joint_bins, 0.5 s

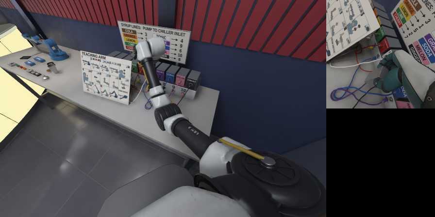R joints 58 -2 75 -3 -93 2, 667 -218 210, 0 0 -100, 100 -3 0, 31, tips 15 24 124, 21 70 126, 4 70 125, -12 63 122, -27 64 109. Torso joints 353. Base. Head -25 48. Camera 81 -36 600, 58 -28 -76, -42 -91 1

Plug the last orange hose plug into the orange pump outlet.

107 124 121 122 155 132 42 127 128 129 128 128 128 128 128 128 128 128 128 128 128 128 128 128 128 128 128 128
